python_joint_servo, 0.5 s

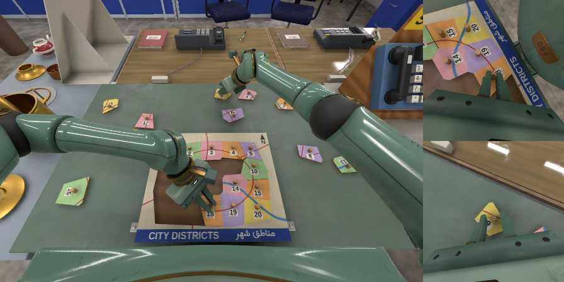R joints 78 7 -71 38 -123 56 -29, 728 -56 28, 44 37 -82, 65 -76 0, 29. L joints 78 32 -100 126 102 -65 158, 257 5 36, -36 -45 -82, -78 63 0, 11. Torso joints 278. Base. Head 0 57. Camera 161 0 499, 54 0 -84, 0 -100 0
right.servo_j([1.364, 0.116, -1.242, 0.669, -2.144, 0.983, -0.506])
right.gripper.move(0.029)
left.servo_j([1.367, 0.565, -1.741, 2.200, 1.785, -1.137, 2.752])
left.gripper.move(0.011)
torso.move(0.278)
base.move(0.000, 0.000, 0.000)
head.move(-0.002, 0.995)

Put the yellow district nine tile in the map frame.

right.servo_j([1.380, 0.135, -1.257, 0.715, -2.162, 1.009, -0.474])
right.gripper.move(0.000)
left.servo_j([1.390, 0.565, -1.734, 2.217, 1.806, -1.144, 2.769])
left.gripper.move(0.028)
